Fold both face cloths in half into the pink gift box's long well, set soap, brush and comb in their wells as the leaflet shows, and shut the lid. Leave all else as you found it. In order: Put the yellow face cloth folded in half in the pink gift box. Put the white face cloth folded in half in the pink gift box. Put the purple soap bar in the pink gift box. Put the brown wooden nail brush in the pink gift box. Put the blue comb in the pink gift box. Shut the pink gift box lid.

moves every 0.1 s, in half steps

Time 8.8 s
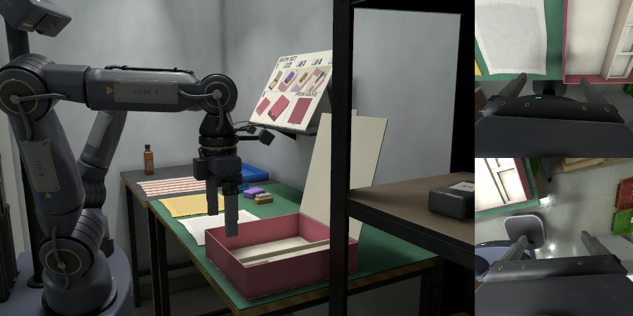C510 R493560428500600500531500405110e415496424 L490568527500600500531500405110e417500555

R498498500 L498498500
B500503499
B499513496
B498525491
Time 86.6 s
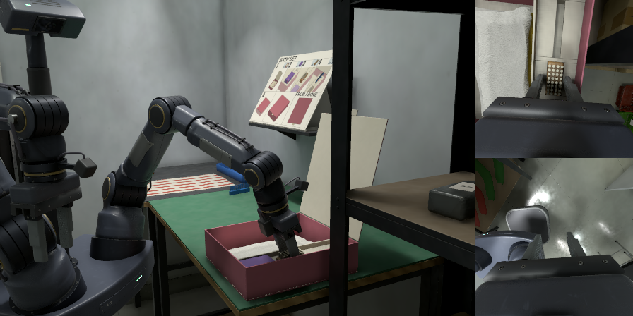C510 R422567416500600500471500404050e353498452 L531599478528595513541501409043e457516517

L495410515
L492410537
L487438567500498500500
L481472595500496500500
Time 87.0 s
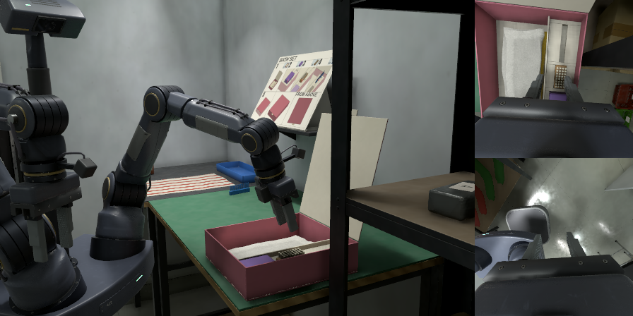C510 R422567416500600500471500404050e353498452 L529582486528595513541500409043e453508525

L479492610500496500500
L479502610500496500497
L481504609500496500497
L481504609
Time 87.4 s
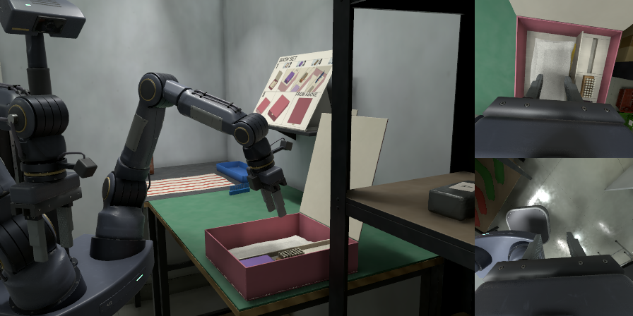C510 R422567416500600500471500404050e353498452 L525582509528595513544500410042e446500541

L479504612500496500500
L477504610
L478504608500496500500
L478502608
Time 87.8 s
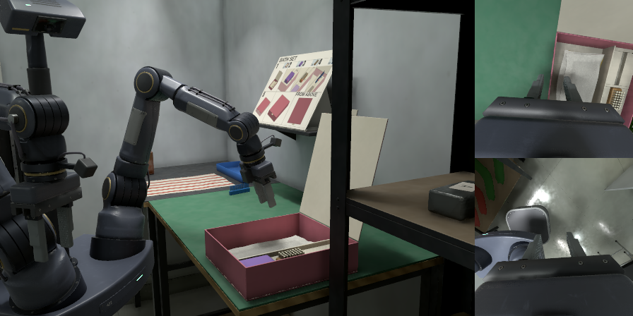C510 R422567416500600500471500404050e353498452 L521583533528595513546499411040e440496557

L478504608502496500500
L478504608
L479504610500496500500
L479502610500496500500
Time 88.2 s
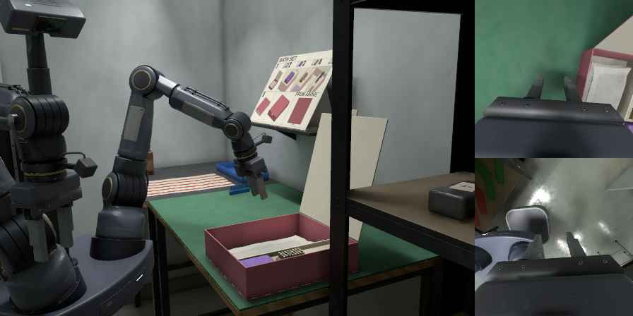C510 R422567416500600500471500404050e353498452 L516584557528595514548499412040e432495570

L478502608500496500500
L478504608
L480504605502496500500
L480504605502496500497
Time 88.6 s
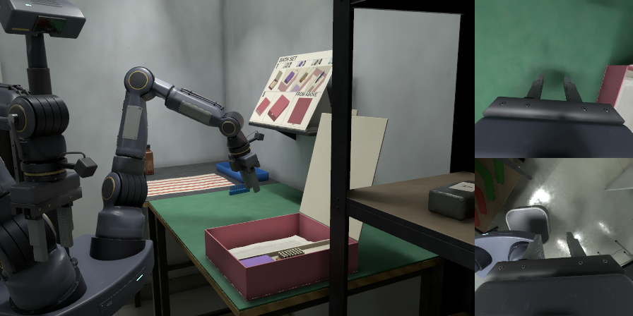C510 R422567416500600500471500404050e353498452 L512585581527595515550499413040e425496580

L480504605500496500500
L480504605
L481504609500496500500
L480502607502496500500
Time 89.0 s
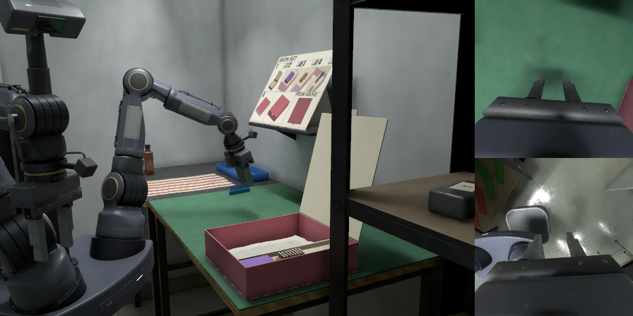C510 R422567416500600500471500404050e353498452 L507586604527595515552499415037e422497582

L480504605502496500500
L478504608
L480504607500496500500
L480504605500496500497
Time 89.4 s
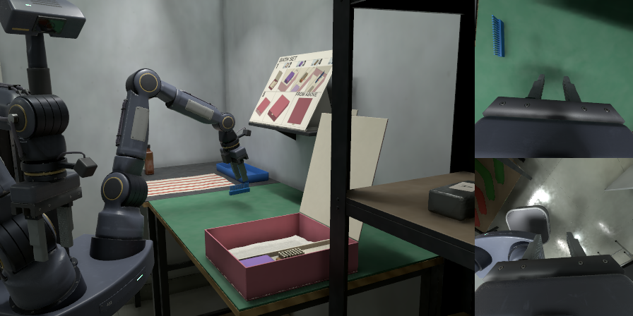C510 R422567416500600500471500404050e353498452 L503587628526595516555499416037e428497581

L480504605
L480502607502498500500
L480504607502496500500
L480506605
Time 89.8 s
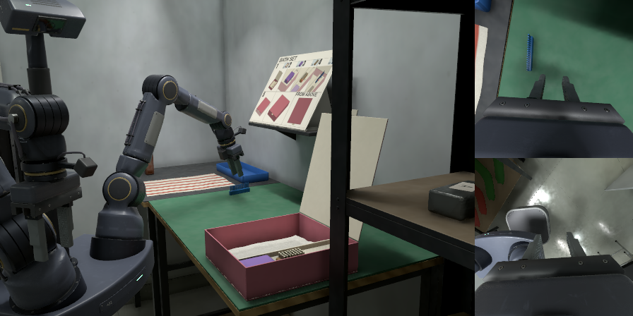C510 R422567416500600500471500404050e353498452 L499588651526595517557499418034e441502583

L485516594500498500500
L490528580
L499538549502498500500
L504538524
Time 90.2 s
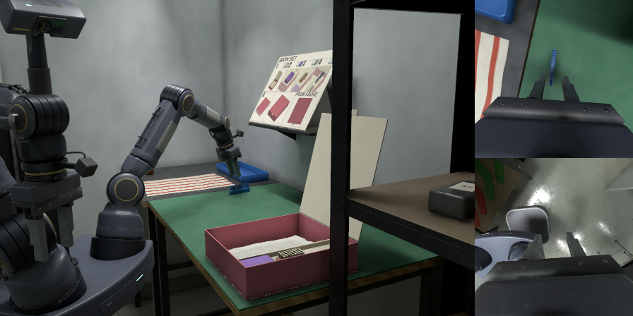C510 R422567417500600500471500404050e353498452 L497594668525595517558499418034e452511591

L504522507
L500504500
hold
L498498499
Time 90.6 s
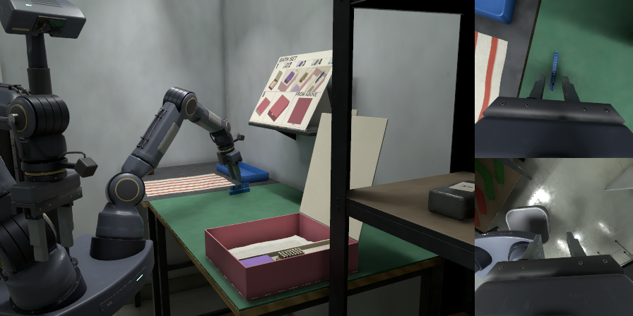C510 R422567416500600500471500404050e353498452 L498597669525595518558500419034e453512592

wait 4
L500498498
L499498496
hold
hold
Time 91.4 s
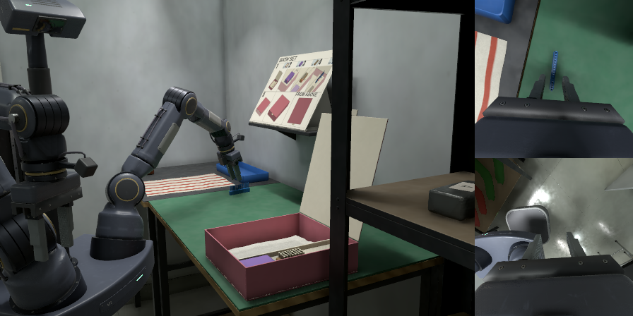C510 R422567416500600500471500404050e353498452 L498597669525595518558500419034e453512592

hold
L505522503500504500500
L510546506500506500500
L510552508500506500500
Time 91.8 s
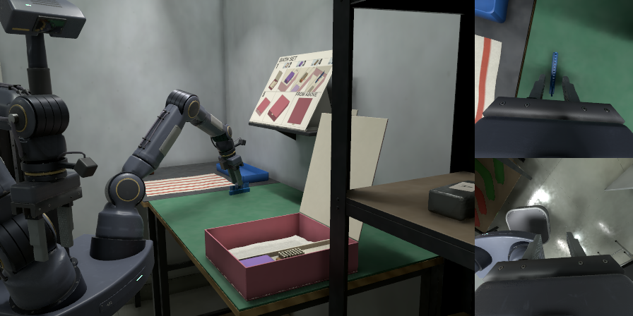C510 R422567417500600500471500404050e353498452 L499604670526595517556500417034e455514594

L510542506500504500473
L505524503
L500508500
L498500499
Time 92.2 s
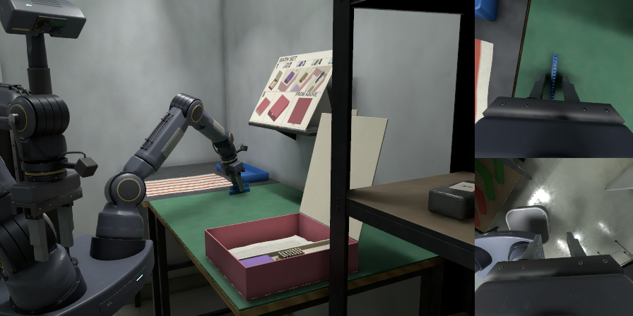C510 R422567417500600500471500404050e353498452 L500609671526595516555500416030e458518596

hold
hold
L498494500
L496476499e500492490
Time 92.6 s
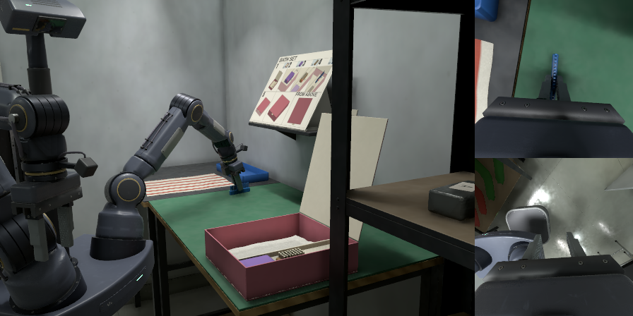C510 R422567417500600500471500404050e353498452 L500608671526595516555500416011e458518596

L493456496
L490446492500500500504
L488450491
L492468494
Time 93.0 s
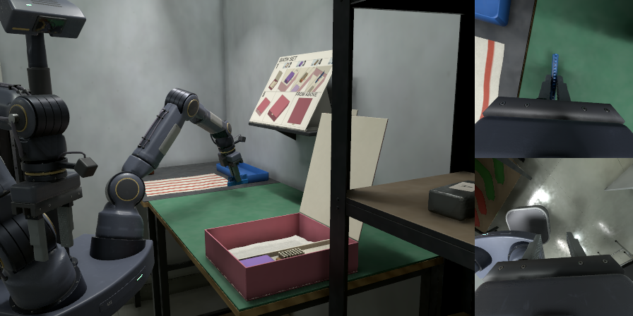C510 R422567416500600500471500404050e353497452 L498598669526595517555500416011e455513593

L495488497
hold
hold
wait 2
L495490468
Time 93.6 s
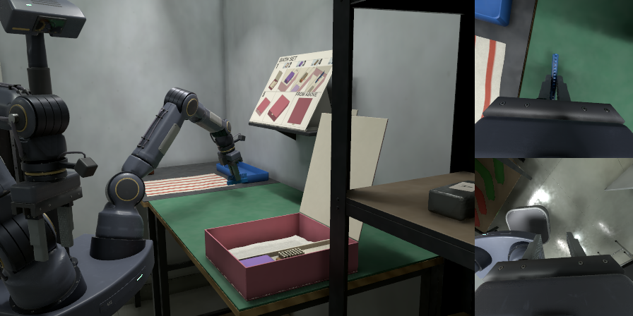C510 R422567416500600500471500404050e353497452 L498598669526595517555500416011e454513593

L490482432500502500500
L489476410
L490476398499502502500
L493476393499502502500
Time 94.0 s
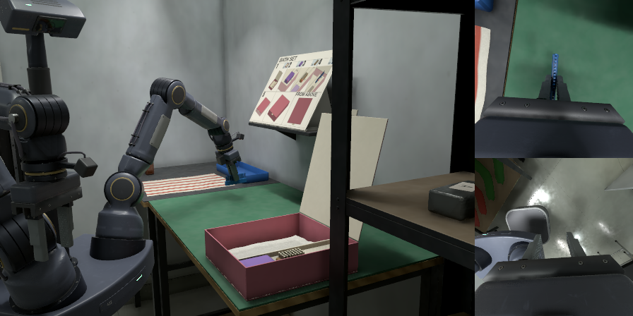C510 R422567416500600500471500404050e353497452 L497594651526595516554500416011e443502584

L495476390
L499478393499502502500
L503480392499504502500
L508482393
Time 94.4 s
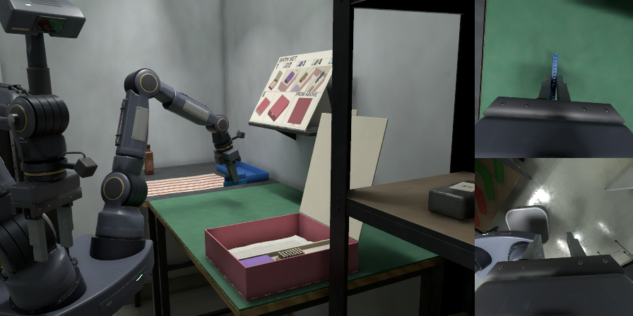C510 R422567416500600500471500404050e353497452 L497589628525596516552500415011e423497582

L512482394498502500500
L518484393499502502500
L520486395499502502500
L526486391498502500500
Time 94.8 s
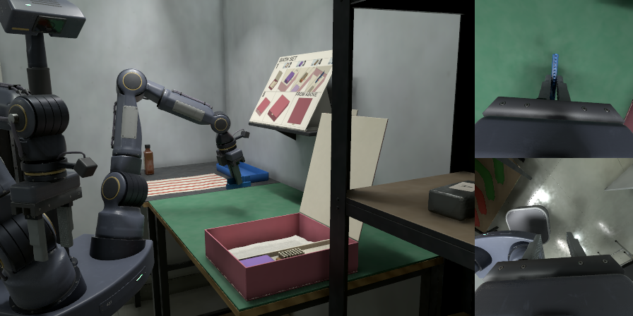C510 R422567416500600500471500404050e353497452 L500586605524596515551501414011e416497586

L529488395498504500500
L531492398
L536492399499502502500
L540492398499502502500
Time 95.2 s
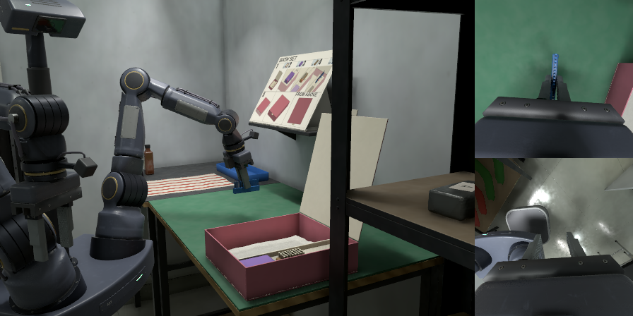C510 R422567416500600500471500404050e353497452 L508584582523596514549501413011e422496582

L543494402498504500500
L544496401
L544496401498502500500
L544496401498504500500
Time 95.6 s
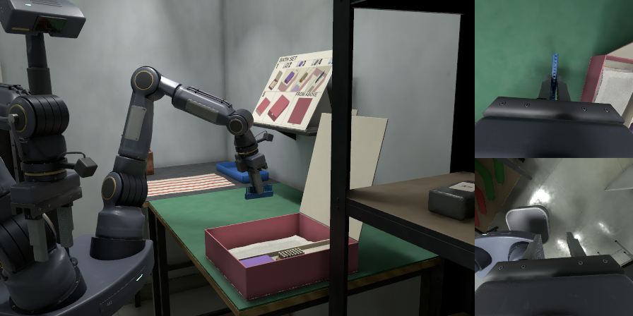C510 R422567416500600500471500404050e353497452 L518583560523597512547500412011e434496572

L545496405e550508435
L546496401498504500500
L545494403
L545494403498502500500
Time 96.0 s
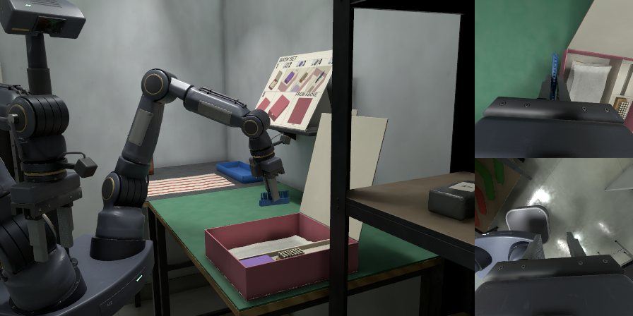C510 R422567416500600500471500404050e353498452 L528582538522597511545500411011e446499557

L545496403498502500500
L546496401500504500500
L545496405500504500500
L545496403
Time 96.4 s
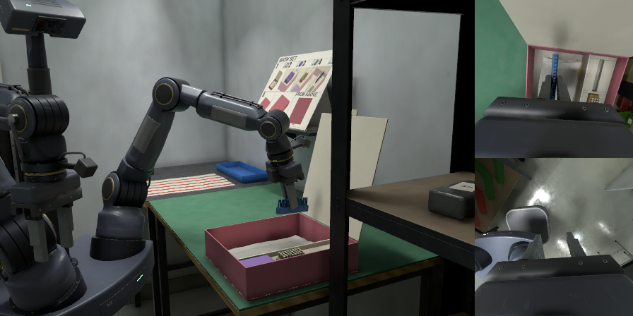C510 R422567416500600500471500404050e353498452 L538582517521597511543500410011e457505543

L545496405498502500500
L545496403498504500500
L545498411
L536514426498502500500
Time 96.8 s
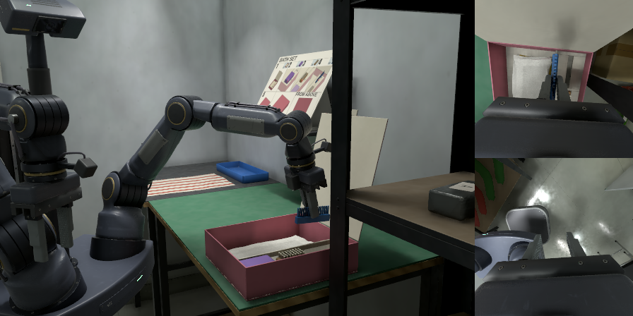C510 R422567416500600500471500404050e353498452 L548581496521597510542500409011e467518528

L527532442
L515542470
L505546488
L500542500
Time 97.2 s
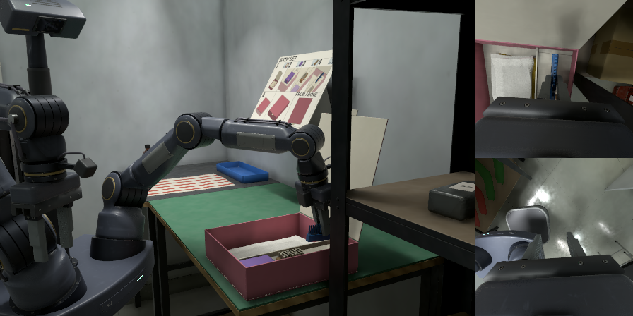C510 R422567416500600500471500404050e353498452 L552590487520598509541500409011e473528522

L498538500
L499522502
hold
L499498502
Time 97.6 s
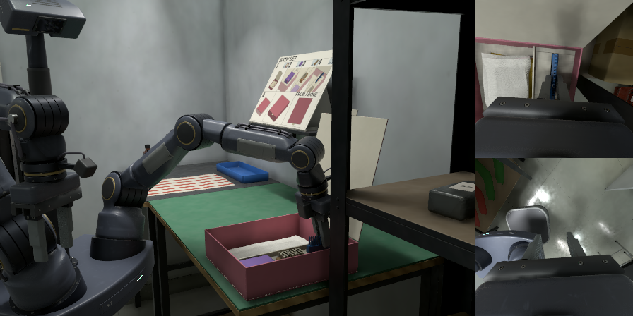C510 R422567416500600500471500404050e353498452 L552596487520597509541500409011e473528521

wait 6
L499500504
hold
hold
hold
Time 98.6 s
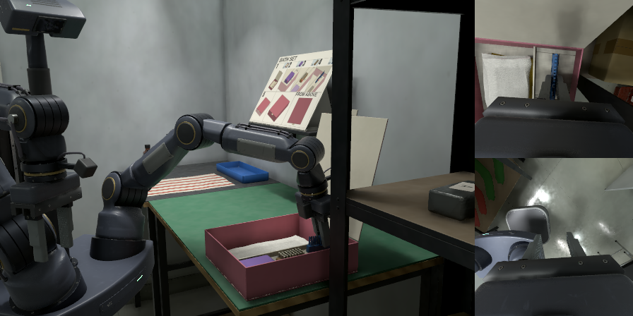C510 R422567416500600500471500404050e353498452 L552596488520597509541500409011e473528521

L499498502500502500500
L497498503
L496502501
L498506500
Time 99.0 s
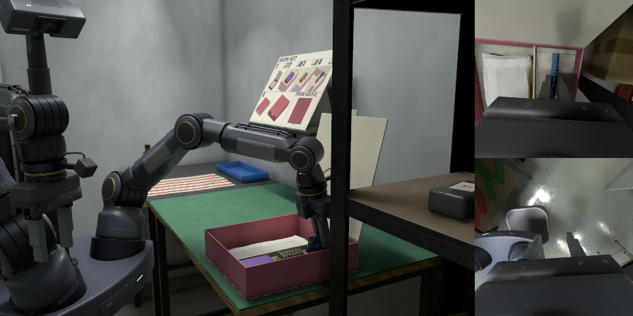C510 R422567416500600500471500404050e353498452 L552596488520598509540500409011e473528522

L498508500
L500508502
L501506504
L503504505
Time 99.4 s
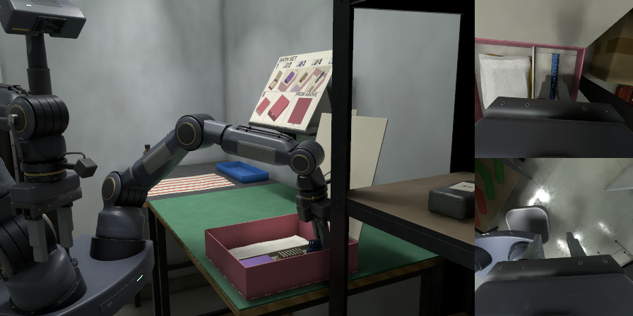C510 R422567416500600500471500404050e353498452 L552598488520597509540500409011e473528521

L503502503
L500504502501500496500
L499506502504500491500
L497506503504500491500
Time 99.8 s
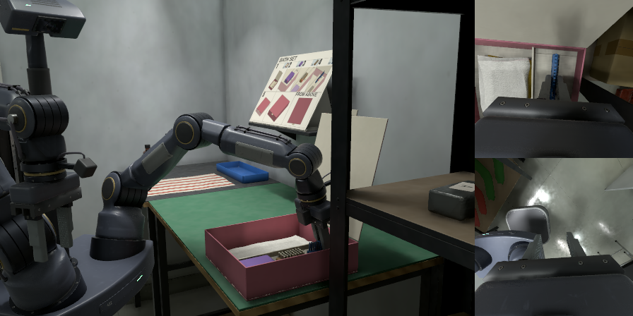C510 R422567416500600500471500404050e353498452 L553600488524596511540500408011e472528521

L496506501503500493500
L498506500503500493500
L498506500
hold
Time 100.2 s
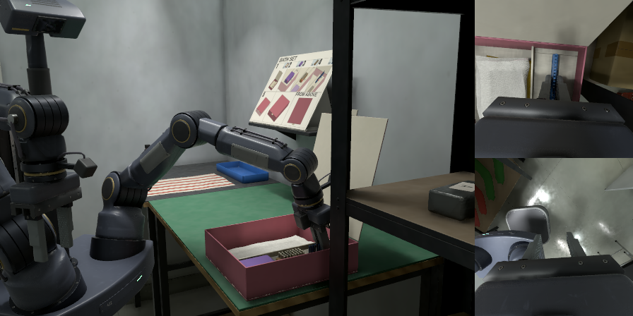C510 R422567416500600500471500404050e353498452 L553601488528595512540500409011e471526520

L496500501500500500500
hold
L499500502
L500500502500500500512
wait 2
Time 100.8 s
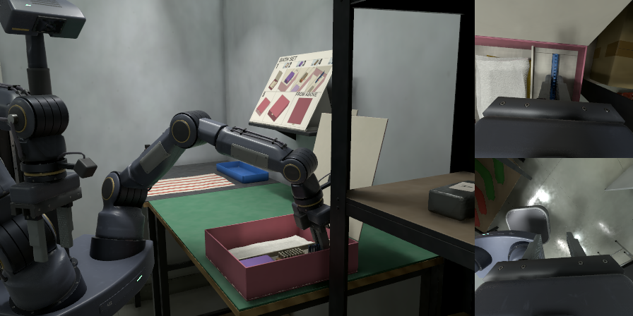C510 R422567416500600500471500404050e353498452 L552601488528595512540500409011e470526520

L499500502
hold
hold
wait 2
L498464500
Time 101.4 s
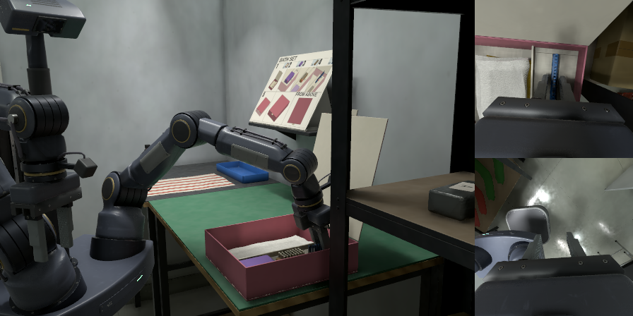C510 R422567416500600500471500404050e353498452 L552601488528595512540500409023e470526520

L499428502500502500500
L501402506501506498500
L503396514505512495503
L507406519510522491500
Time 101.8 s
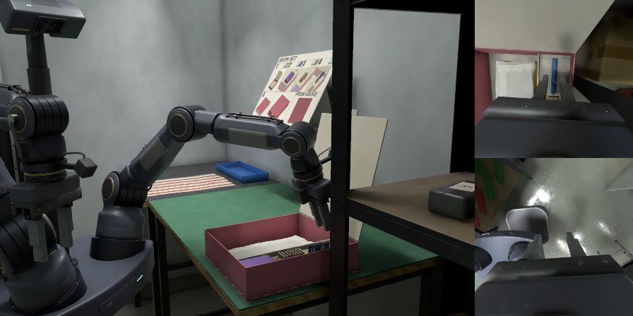C510 R422567416500600500471500404050e353498452 L553583489530594513536501407023e468522522

L510418524514530489504
L510434526516532488500
L510446526516532488504
L510450526514532489500
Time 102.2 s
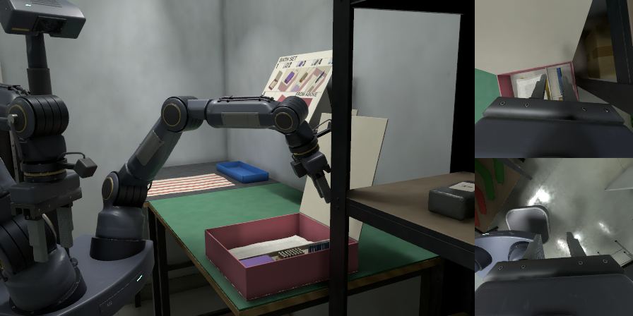C510 R422567416500600500471500404050e353498452 L555568494541590514513510401029e464516526

L510448526514532489500
L510450524516532488500
L510450524516532488503
L510450524514532489500
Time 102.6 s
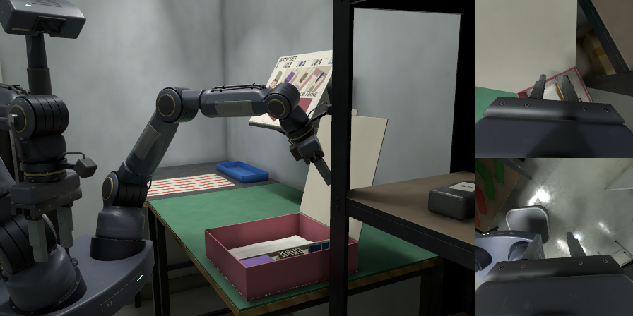C510 R422567416500600500471500404050e353498452 L558557499552584513490521403032e460510532

L510452524514532489500
L510452524514532489500
L509450522514532489503
L510446524514532489500
